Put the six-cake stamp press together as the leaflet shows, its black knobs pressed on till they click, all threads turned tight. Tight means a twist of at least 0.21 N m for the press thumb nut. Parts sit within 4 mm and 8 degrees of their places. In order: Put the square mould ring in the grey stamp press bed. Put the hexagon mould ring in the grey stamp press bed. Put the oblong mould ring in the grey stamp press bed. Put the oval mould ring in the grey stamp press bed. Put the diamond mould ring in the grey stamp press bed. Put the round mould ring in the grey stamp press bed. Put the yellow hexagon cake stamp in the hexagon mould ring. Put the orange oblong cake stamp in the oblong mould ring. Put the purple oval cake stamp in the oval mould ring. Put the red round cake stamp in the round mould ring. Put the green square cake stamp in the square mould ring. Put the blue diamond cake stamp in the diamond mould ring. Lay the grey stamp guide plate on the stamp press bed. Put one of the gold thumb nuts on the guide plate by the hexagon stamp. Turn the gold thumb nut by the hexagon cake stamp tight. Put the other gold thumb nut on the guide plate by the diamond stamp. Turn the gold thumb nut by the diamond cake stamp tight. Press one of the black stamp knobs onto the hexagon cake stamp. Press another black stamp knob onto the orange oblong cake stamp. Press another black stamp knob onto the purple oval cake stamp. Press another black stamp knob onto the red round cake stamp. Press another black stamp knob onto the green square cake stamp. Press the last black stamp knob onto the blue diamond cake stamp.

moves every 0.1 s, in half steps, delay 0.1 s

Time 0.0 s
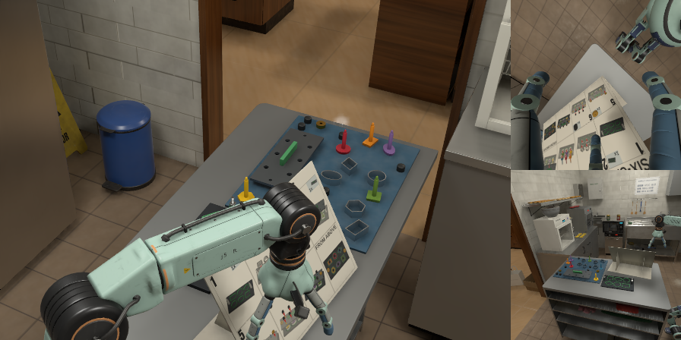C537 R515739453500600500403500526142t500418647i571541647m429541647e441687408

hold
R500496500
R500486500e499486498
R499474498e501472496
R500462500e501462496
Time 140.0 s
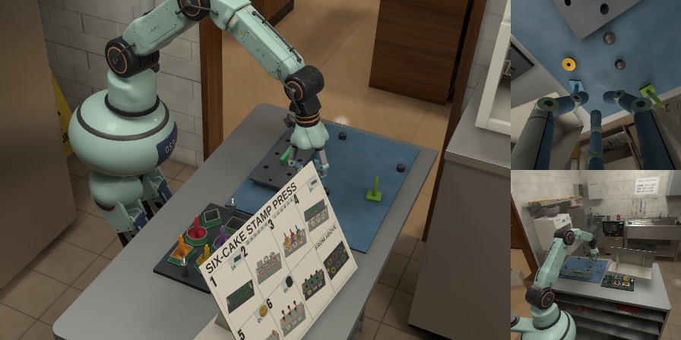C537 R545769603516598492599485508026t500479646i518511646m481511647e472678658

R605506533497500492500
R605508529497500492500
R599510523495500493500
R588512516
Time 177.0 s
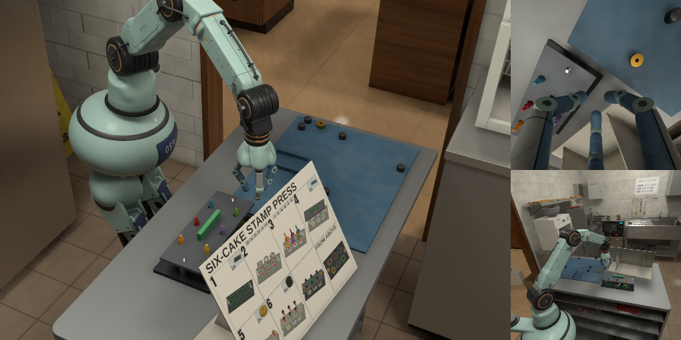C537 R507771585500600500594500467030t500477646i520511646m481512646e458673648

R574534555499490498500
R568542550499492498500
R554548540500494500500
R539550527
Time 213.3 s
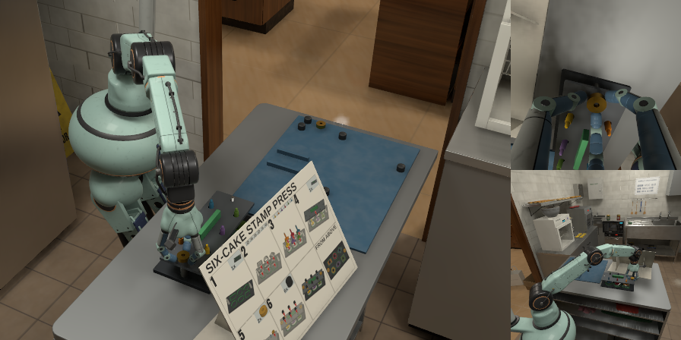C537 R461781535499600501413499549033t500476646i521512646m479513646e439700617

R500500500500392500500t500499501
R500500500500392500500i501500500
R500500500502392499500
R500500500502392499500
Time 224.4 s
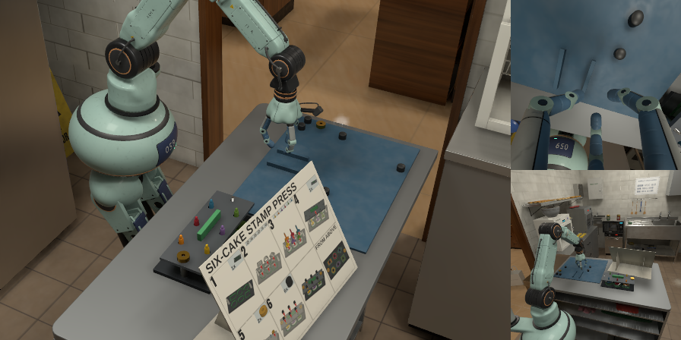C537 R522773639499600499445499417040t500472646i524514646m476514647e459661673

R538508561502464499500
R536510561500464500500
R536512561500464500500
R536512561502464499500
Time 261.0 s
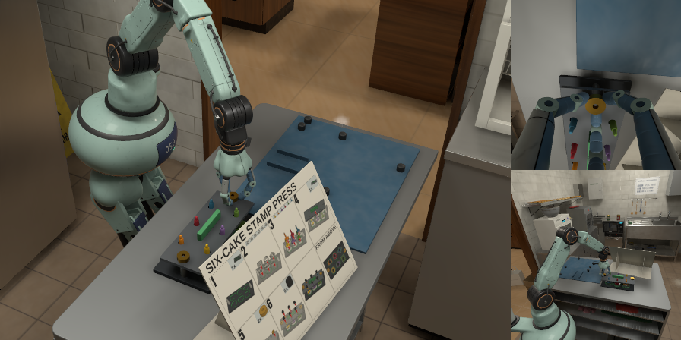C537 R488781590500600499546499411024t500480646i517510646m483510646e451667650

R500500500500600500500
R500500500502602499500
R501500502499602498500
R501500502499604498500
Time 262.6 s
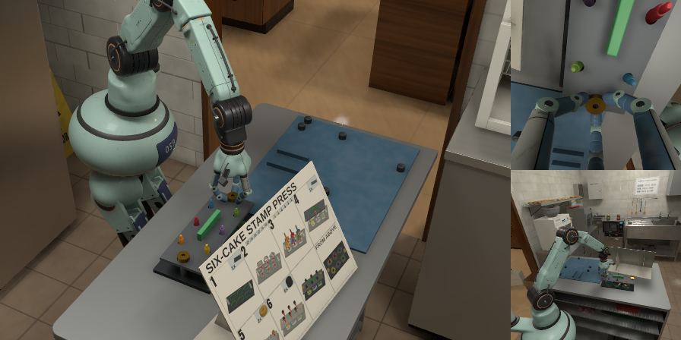C537 R488781590500600500429500570024t500480646i517510646m483510646e451667650

R500500500
Rt500505498i493496497m507493496
Rt500503499i496498498m504496497
R500498500t500501500i499499500m502499500
Rt500499500i501501500m499501500
R500498500500494500500t500497500i502502500m498502500
R500498500500484500500i502502500m497501500
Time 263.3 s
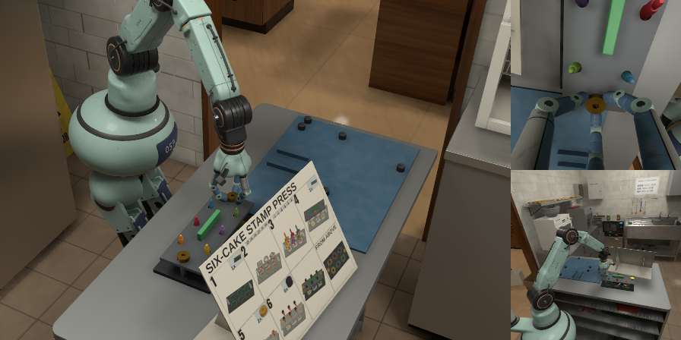C537 R488781590500600500431500572026t500479646i518510646m482511646e450667650

R500500500500462500500m498501500
R500500500500438500500t500499500i502501500m498501500
R500500500501418502500t500498500m498501500
R500500500499404503500i502501500
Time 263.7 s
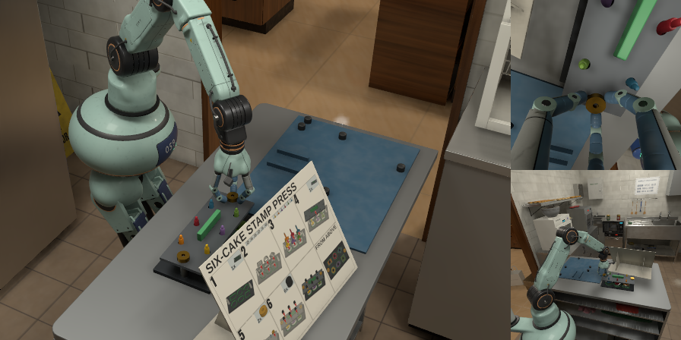C537 R488781590500600500410500543032t500476646i520512646m479512646e451667650

R500500500500398500500
R500500500500398500500
R500500500500398500500
R500500500501398502500
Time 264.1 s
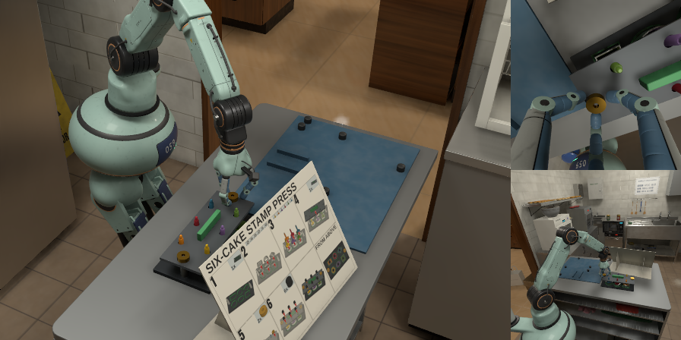C537 R488781590500600499405500468035t500475646i522513646m478513646e450667650

R500500500501398502500
R500500500500398500500
R500500500500398500500
R500500500500400500500
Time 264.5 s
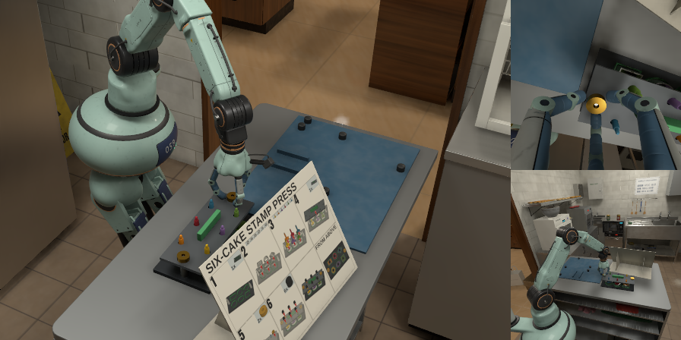C537 R488781590500600499455500411035t500475646i522513646m478513646e450667650

R500500500501398502500
R500500500501396502500
R500500500500396500500
R500500500500398500500
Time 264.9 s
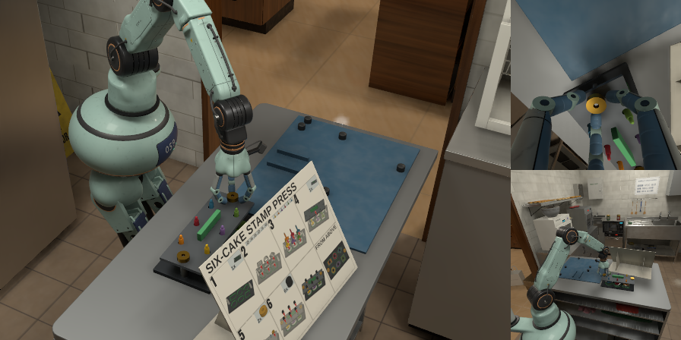C537 R488781590500600500520500402035t500475646i522513646m478513646e451667650

R500500500501398502500
R500500500501396502500
R500500500500396500500
R500500500500396500500
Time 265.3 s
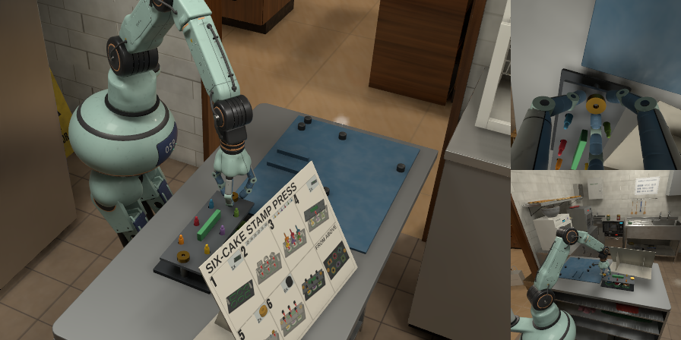C537 R488781590500600500583500444035t500475646i522513646m478513646e451667650

R500500500500400500500
R500500500499400503500
R500500500499398503500
R502500499500396500500
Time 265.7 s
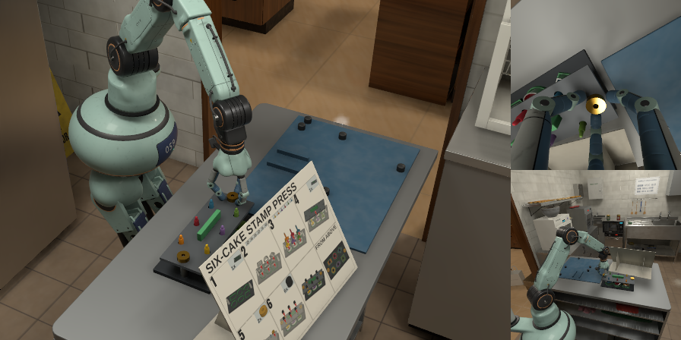C537 R488781590500600500598500518035t500475646i522513646m478513646e450667650

R500500500500396500500
R500500500501398502500
R500500500501398502500
R500500500500400500500
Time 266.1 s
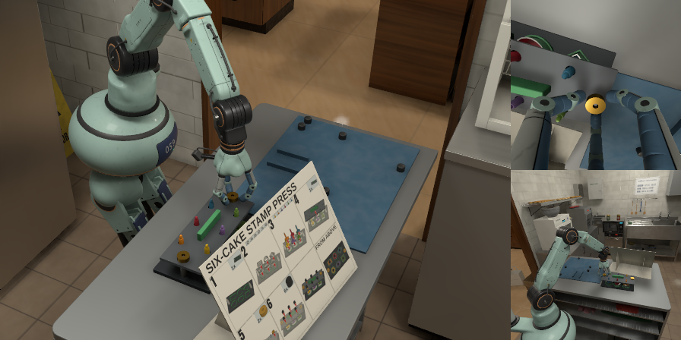C537 R488781590500600500549500587035t500475646i522513646m478513646e451667650

R500500500500410500500
R500500500500428500500
R500500500500456500500
hold
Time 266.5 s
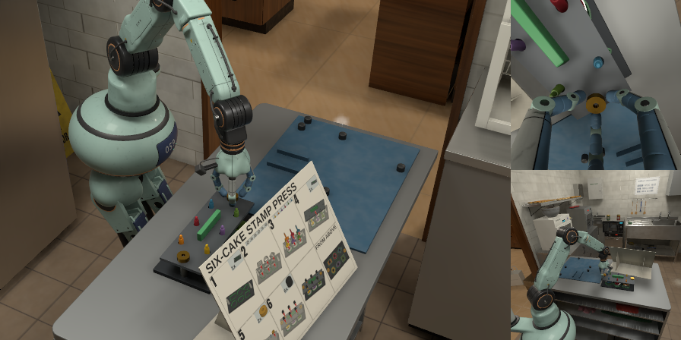C537 R488781590500600500490500599035t500475646i522513646m478513646e451667650

hold
hold
R500500500500506500500t500504500i497498500m504498500
R500500500500510500500
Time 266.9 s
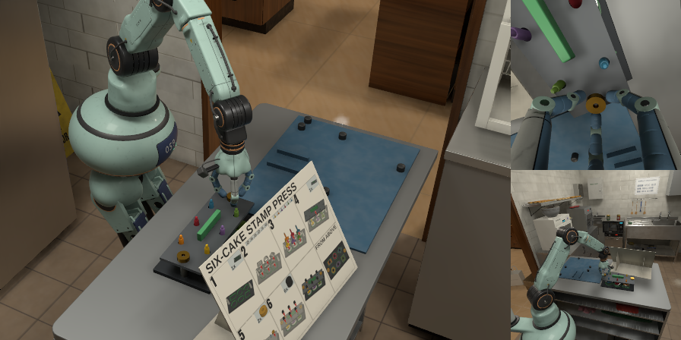C537 R488781590500600500487500599035t500475646i522513646m478513646e450667650

R500500500500510500500
R500500500500510500500t500504500i497498500m504498500
R500500500500514500500t500504500i497498500m504498500
R500500500500522500500t500499500m499500500
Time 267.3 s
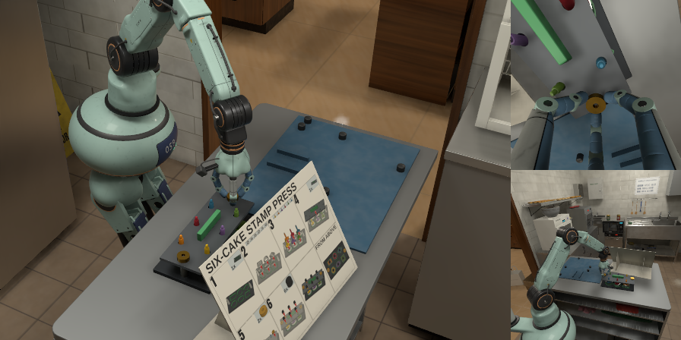C537 R488781590500600500496500600027t500479646i519511646m482511647e450667650

R500500500500542500500t500503499i496497498m504496498
R500502500500566500500t500511495i486492493m514490492
R500502500500586500500t500520490i477488486m524485485
R500500500500600500500t500521489i475487484m525484483
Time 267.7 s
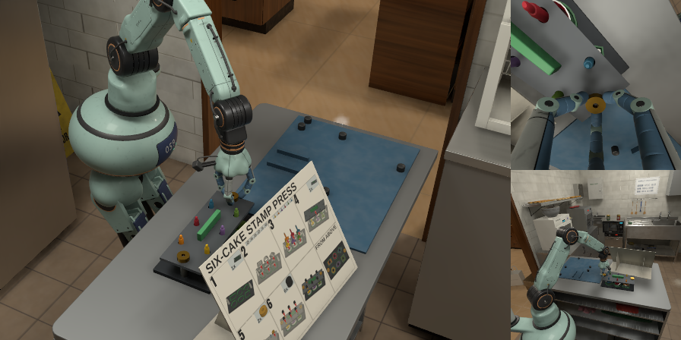C537 R488781590500600500526500596024t500480646i518509646m483511646e451667650

R500500500500608500500
R500500500499608498500i477487485
R500500500499608498500m523483484
R498498501500610500500
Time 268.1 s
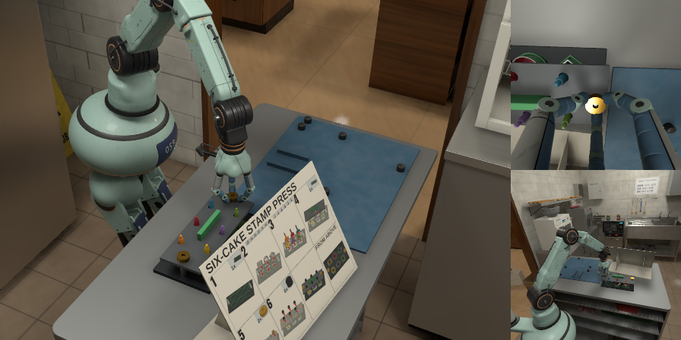C537 R488781590500600500587500550022t500481646i516510645m484511646e451667650

R500498500500610500500
R500500500499608498500
R498500501499608498500
R498500501501606497500
